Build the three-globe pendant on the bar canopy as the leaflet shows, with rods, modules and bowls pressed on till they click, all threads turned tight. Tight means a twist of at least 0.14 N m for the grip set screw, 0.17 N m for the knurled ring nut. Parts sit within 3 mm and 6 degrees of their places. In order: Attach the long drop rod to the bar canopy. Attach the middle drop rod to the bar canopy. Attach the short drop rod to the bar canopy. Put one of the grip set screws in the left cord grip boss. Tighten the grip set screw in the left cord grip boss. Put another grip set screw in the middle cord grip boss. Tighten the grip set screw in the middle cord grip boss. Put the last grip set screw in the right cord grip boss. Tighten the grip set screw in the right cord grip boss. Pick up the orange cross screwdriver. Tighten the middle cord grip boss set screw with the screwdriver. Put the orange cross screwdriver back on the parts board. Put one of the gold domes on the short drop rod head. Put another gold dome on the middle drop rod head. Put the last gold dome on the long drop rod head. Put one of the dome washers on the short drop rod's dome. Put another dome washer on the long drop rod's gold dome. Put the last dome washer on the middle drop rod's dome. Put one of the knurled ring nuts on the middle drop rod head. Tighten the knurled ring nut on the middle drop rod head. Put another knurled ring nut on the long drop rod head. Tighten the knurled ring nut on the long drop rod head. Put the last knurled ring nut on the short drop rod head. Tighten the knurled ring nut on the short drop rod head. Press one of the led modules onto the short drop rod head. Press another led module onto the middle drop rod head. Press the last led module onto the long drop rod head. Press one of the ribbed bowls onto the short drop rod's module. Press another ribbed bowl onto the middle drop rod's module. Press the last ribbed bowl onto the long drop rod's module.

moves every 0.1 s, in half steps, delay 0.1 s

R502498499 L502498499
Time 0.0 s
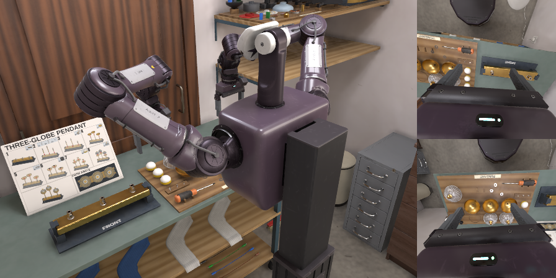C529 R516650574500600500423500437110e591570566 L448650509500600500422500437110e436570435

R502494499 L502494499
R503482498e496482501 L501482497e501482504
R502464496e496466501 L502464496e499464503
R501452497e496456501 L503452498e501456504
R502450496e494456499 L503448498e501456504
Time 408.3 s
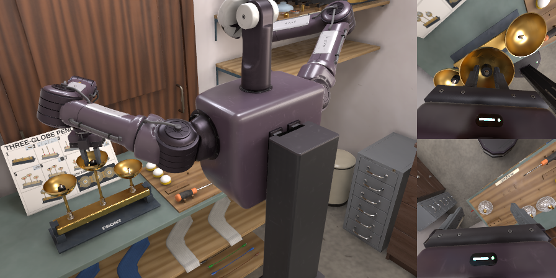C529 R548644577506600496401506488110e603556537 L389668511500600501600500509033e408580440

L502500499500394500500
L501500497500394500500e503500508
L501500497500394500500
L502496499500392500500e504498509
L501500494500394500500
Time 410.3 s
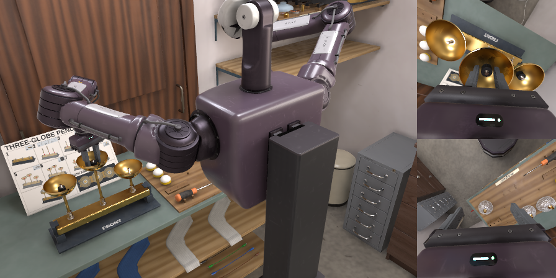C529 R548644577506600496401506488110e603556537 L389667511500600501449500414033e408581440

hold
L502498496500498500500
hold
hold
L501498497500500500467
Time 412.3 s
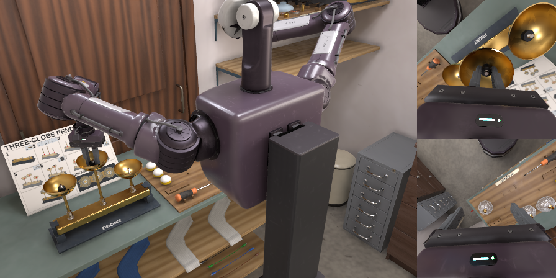C529 R548644577506600496401506488110e603556537 L389667511500600500401500516022e410575442

L502500496500606500500e499508506
L501500497500608500500
L501500497500606500500e502504506
L502500496501606502500e499508506
L501500497500608500500
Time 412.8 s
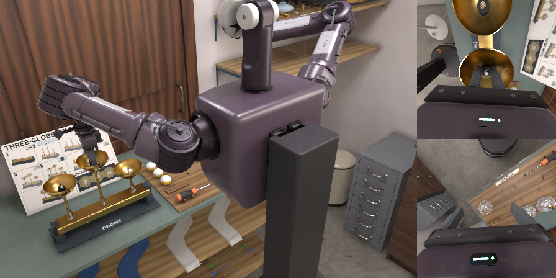C529 R548644577506600496401506488110e603556537 L389668511500600500462500593022e410575442

L501500497500608500500e503500508
L501500497501608502500
L501500497500608500500e500508507
L502500499500608500500
L501500497502606499500e501504504
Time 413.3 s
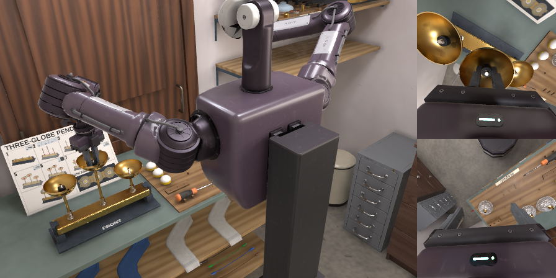C529 R548644577506600496401506488110e603556537 L389668511500600500569500573022e410574442

L501500497502606499500
L502500499500608500500e502504506
L502500499500608500500e499510506
L501500497502606499500
L501500497502604499500e502502506
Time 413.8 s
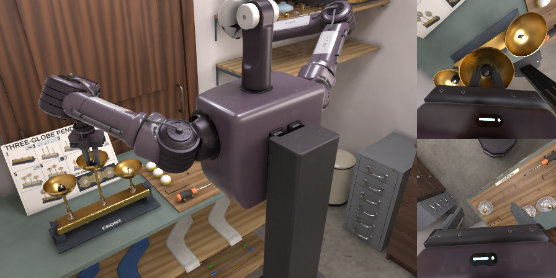C529 R548644577506600496401506488110e603556537 L389668511500600500598500478022e410574442

L503500498500596500500
L501500497500580500511
L501500497502548499500
L502500496500516500500
L503500498500502500500
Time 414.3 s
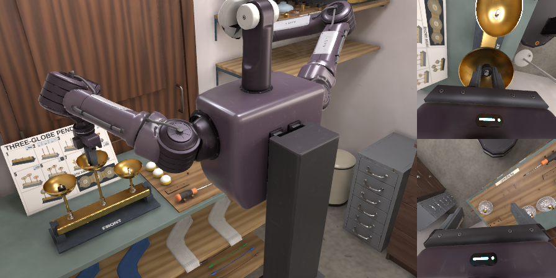C529 R548644577506600496401506488110e603556537 L389668511500600500569500427022e411573442

hold
hold
L501498497500494500500
L501498497500464500500
L501498497500430500500
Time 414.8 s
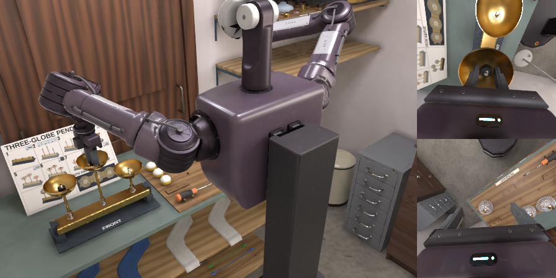C529 R548644577506600496401506488110e603556537 L389668511500600500573500432033e411573442

L501498497500408500500
L501500497500398500500
L499500496500394500500
L501498497500394500500
L501498497502394499500
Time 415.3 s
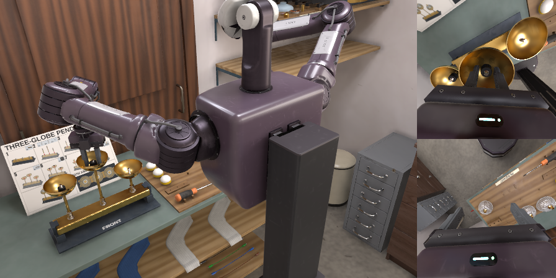C529 R548644577506600496401506488110e603556537 L389668511500600500596500527033e408580441

L501498497500392500500e500508507
L502500496500392500500
L502498499500394500500e503500508
L501500497500392500500e504498509
L502496499500392500500e505494511
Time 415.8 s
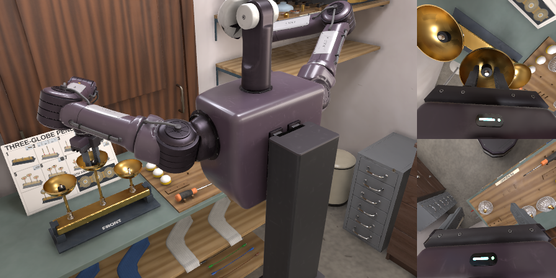C529 R548644577506600496401506488110e603556537 L389668511500600501525499597033e408581440

L502498496500394500500
L501498497500394500500e501506509
L499500496500392500500e503500512
L502498499500392500500e504496509
L502500496500392500500e503500508
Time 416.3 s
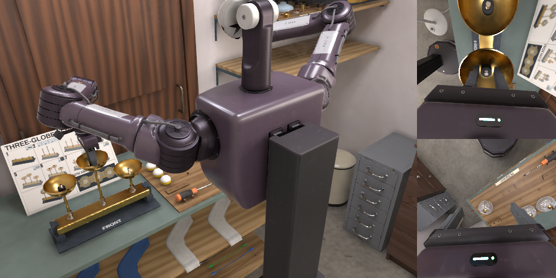C529 R548644577506600496401506488110e603556537 L389668511500600501437499578033e408580440

L502500496500394500500
L501498497502394499500e502502506
L501498497502392499500
L501498497499394498500e504500514
L502500496499394498500e504498514
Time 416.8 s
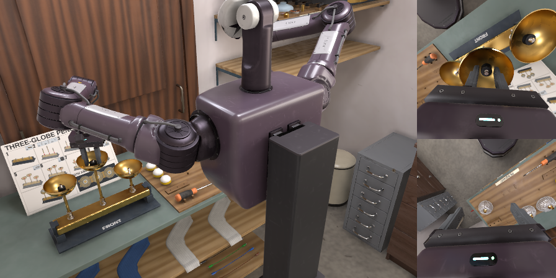C529 R548644577506600496401506488110e603556537 L389668511500600500403500476033e408581441

L502498499500394500500e504496509
L502500496500394500500
L501498497500404500500
L501498497500420500500e500512507
L501500497500452500500
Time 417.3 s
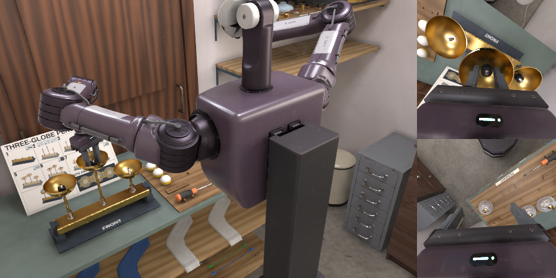C529 R548644577506600496401506488110e603556537 L389668511500600500455500410033e408582441

hold
L502498496
hold
L501498497500500500467
hold
hold
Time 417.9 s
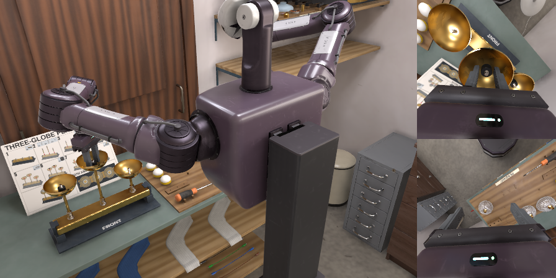C529 R548644577506600496401506488110e603556537 L389668511500600500468500405033e408582441

hold
hold
hold
L502500496502506499500
L502500496502536499500
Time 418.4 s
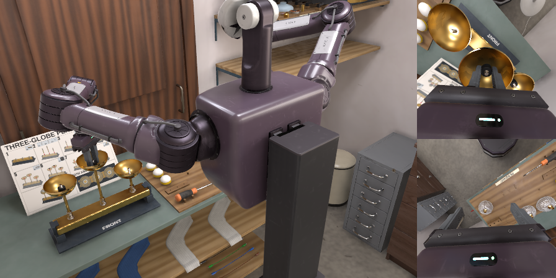C529 R548644577506600496401506488110e603556537 L389668511500600500468500405024e408582441

L502500499500570500500
L502500499500592500500e508486512
L502500496500602500500
L502500496501606502500
L501500497500608500500e510478508
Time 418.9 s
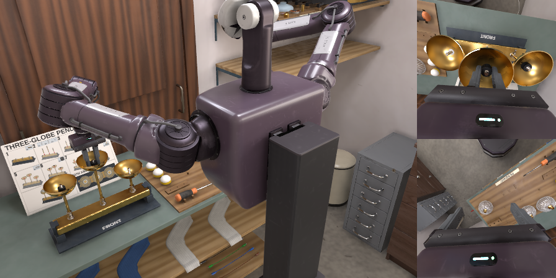C529 R548644577506600496401506488110e603556537 L389668511500600500416500446024e408580441

L501500497500608500500
L502500496500606500500
L501500497500606500500
L501500497500606500500e503500508
L501500497500608500500e499508506
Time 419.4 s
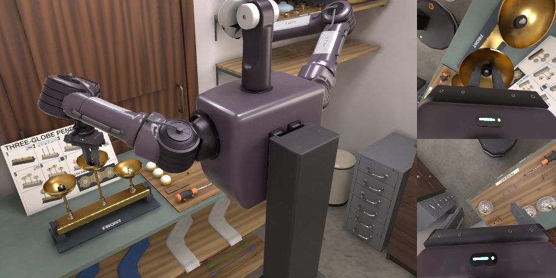C529 R548644577506600496401506488110e603556537 L389668511500600500411500545024e410574442

L501500497500608500500
L501500497500606500500e503502508
L501500497501606502500e499510506
L501500497500608500500
L501500497500606500500e502504506
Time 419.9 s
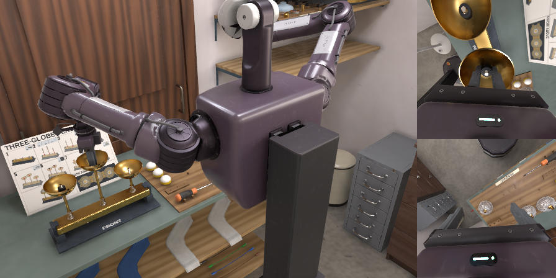C529 R548644577506600496401506488110e603556537 L389668511500600501493499600024e410575442

L501500497500606500500
L501500497500608500500e502502506
L501500497501608502500
L501500497502608499500e501504504
L502500499500608500500e499510506
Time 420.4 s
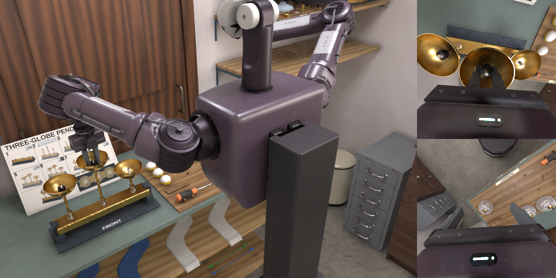C529 R548644577506600496401506488110e603556537 L389668511500600500582500557024e410574442

L502500499501606502500
L501500497502606499500e502502506
L501500497500606500500
L502500499500596500500e502504506
L502500499500580500510
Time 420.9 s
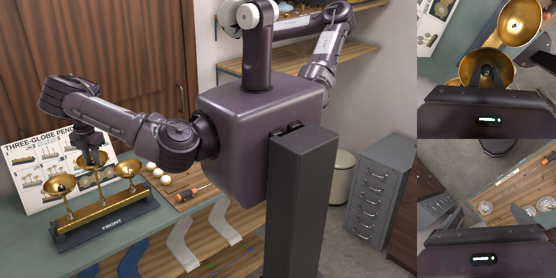C529 R548644577506600496401506488110e603556537 L389668511500600500587500451024e410575442

L501500497500548500500
hold
hold
L501498497502494499500
L502498496502464499500
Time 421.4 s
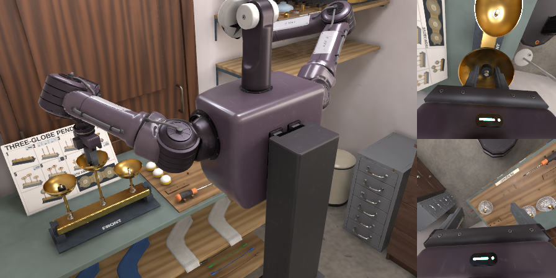C529 R548644578506600496401506488110e603556537 L389668511500600500569500428034e410574442

L502498496500430500500
L501498497500408500500
L500498500500398500500
L501500497500394500500
L502500496500392500500
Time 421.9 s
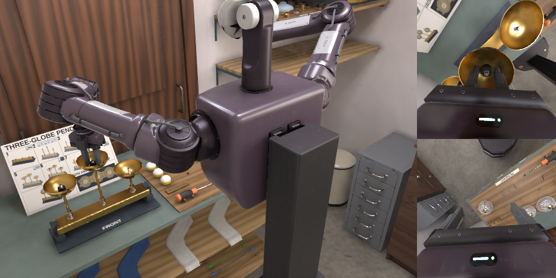C529 R548644577506600496401506488110e603556537 L389668511501600501599499486034e409578441

L502498496500394500500e500508507
L501498497500394500500
L502498499500392500500e504498509
L502500496500392500500
L502498499500394500500e503500508
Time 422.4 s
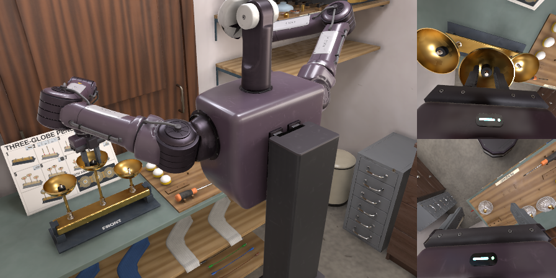C529 R548644577506600496401506488110e603556537 L389668511500600501554499584034e408581440

L501500497499394498500
L501498497500392500500e503500508
L499500496500392500500e504496509
L501496497500394500500
L503498498500394500500e503500508
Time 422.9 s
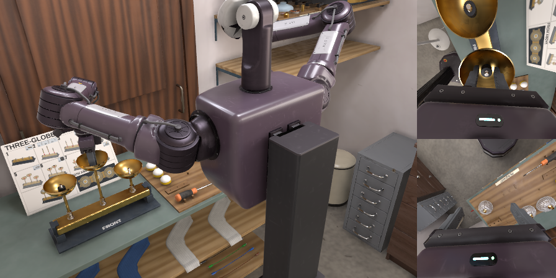C529 R548644577506600496401506488110e603556537 L389668511500600501455499589034e408581440

L502500496500392500500
L501498497500392500500e503500508
L499500496499392498500e504498509
L502498499502394499500e504496509
L503500498500394500500
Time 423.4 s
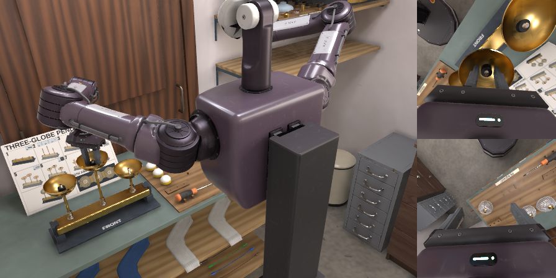C529 R548644577506600496401506488110e603556537 L389668511500600500401500517034e408581441

L502498496500392500500e501506509
L499498496500392500500e503500508
L501498497500394500500e504498509
L502500496500404500500
L502498499502420499500e500508507
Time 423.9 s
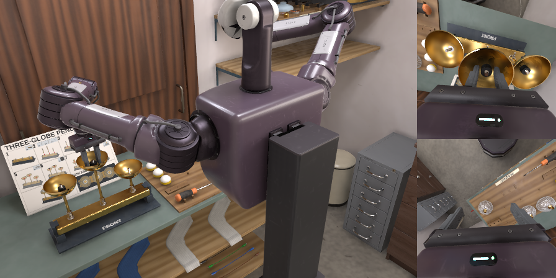C529 R548644577506600496401506488110e603556537 L389668511500600500435500424034e408581441

L501498497502454499500
L501498497500486500500
hold
L502500496500500500500
hold
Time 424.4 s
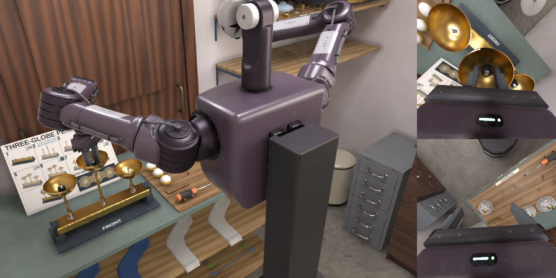C529 R548644577506600496401506488110e603556537 L389668511500600500468500405034e408581441

L501498497500500500466
hold
hold
hold
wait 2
L501498497500506500500
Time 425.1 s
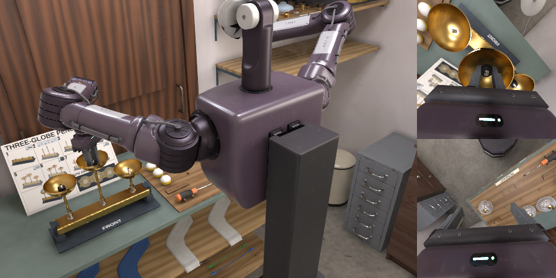C529 R548644577506600496401506488110e603556537 L389668511500600500468500405024e408581441

L501500497500536500500
L502500499500570500500
L502500499500592500500e508484509
L501500497502602499500
L501500497500606500500
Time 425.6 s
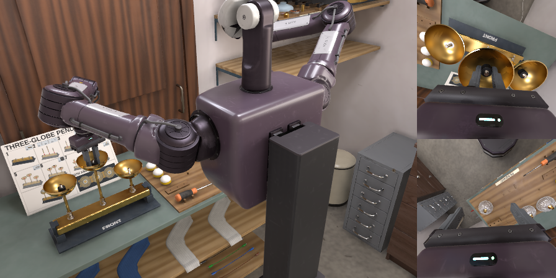C529 R548644577506600496401506488110e603556537 L389668511500600500429500430024e409579441

L502500499501608502500e509480511
L501500497500608500500
L501500497500608500500e504496507
L501500497500606500500e499506503
L501500497500606500500
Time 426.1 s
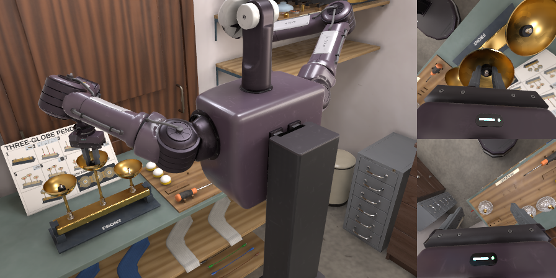C529 R548644577506600496401506488110e603556537 L389668511500600500407500536024e410575442

L501500497500606500500e502502506
L502500496501608502500
L501500497500608500500e501506504
L501500497500608500500
L501500497501606502500e501504504
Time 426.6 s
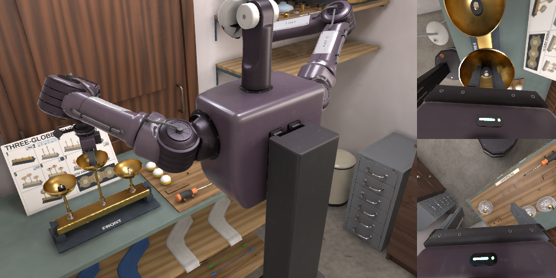C529 R548644577506600496401506488110e603556537 L389668511500600500473500596024e410575442

L502500499500606500500
L501500497500608500500e501506509
L501500497502608499500
L501500497500606500500e502502506
L503500498501606502500e499508506
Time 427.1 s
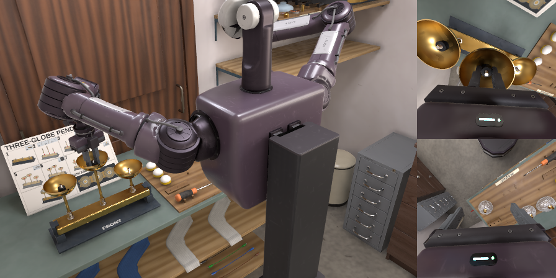C529 R548644577506600496401506488110e603556537 L389668511501600500569499573024e410575442

L501500497502608499500
L501500497500608500500e503502508
L503500498500606500500
L501500497500606500500e500506507
L501500497500596500500
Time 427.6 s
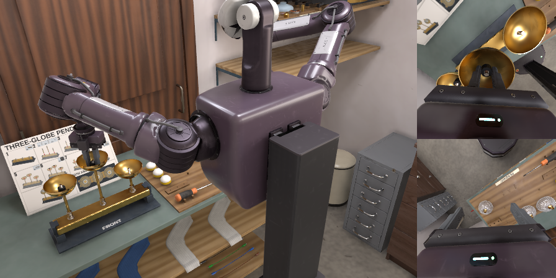C529 R548644577506600496401506488110e603556537 L389668511500600500598500478024e410575442

L501500497502580499510e501504504
L501500497500548500500
hold
hold
hold
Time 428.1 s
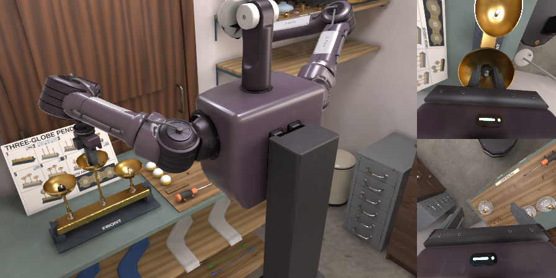C529 R548644577506600496401506488110e603556537 L389669511500600500569500427034e410575442

hold
L502498496502494499500
L502498496502464499500
L501498497500430500500
L502498499500408500500
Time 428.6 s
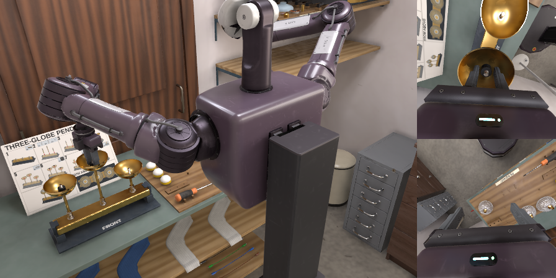C529 R548644577506600496401506488110e603556537 L389669511501600500582500443034e410576442

L502500499500398500500
L501498497500394500500
L502498496500394500500
L502500496500392500500e501506509
L501500497500392500500
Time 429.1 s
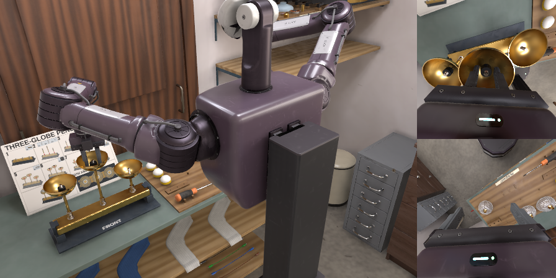C529 R548644577506600496401506488110e603556537 L389669511500600501593499537034e408581440

L502496499500394500500e504498509
L501498497500394500500e504496509
L501498497500392500500e504496509
L502500496500392500500
L502498499500394500500e503502508
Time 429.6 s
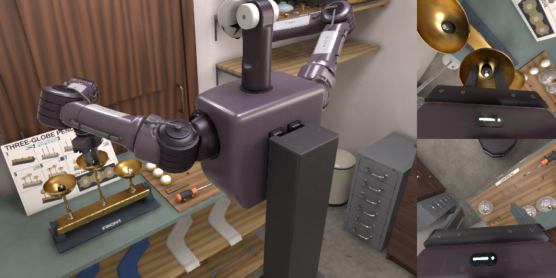C529 R548644577506600496401506488110e603556537 L389668511500600501505499600034e408581440

L501500497500394500500
L501498497500394500500e503500508
L502500496501392497500
L502498499502392499500e503500508
L499500496500392500500e504496509
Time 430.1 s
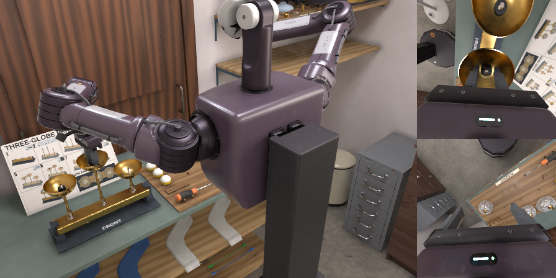C529 R548644577506600496401506488110e603556537 L389669511500600501423500563034e408582440

L502498496500394500500e503498508
L502498496500394500500e502502511
L501498497499392498500e504500509
L501498497501392497500e502504511
L501498497500394500500e502504511
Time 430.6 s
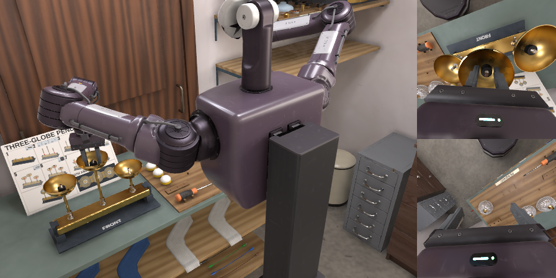C529 R548644577506600496401506488110e603556537 L389668511500600500406500466034e408581441

L501500497500396500500e503500508
L501498497500404500500
L502498496500420500500
L502500496500452500500
hold
